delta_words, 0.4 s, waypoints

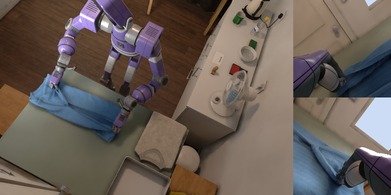R -372 1585 720, -12 96 -25, -41 -28 -87, 0, tips 13 42 124, 21 48 125, 2 50 125, -13 47 122. L 46 1578 440, -17 92 -35, 40 39 83, 0, tips 15 -45 121, 16 -59 125, 3 -55 124, -12 -52 122. Base. Camera 2426, 15 91 40, 99 -16 0

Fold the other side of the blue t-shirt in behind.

R down 3 away 2 tipnear 2 tipleft 1t506535480i497480489m503489494 L right 2 down 11 away 4 tipnear 1 tipleft 1t504476487i503521491m501508496 B500500500
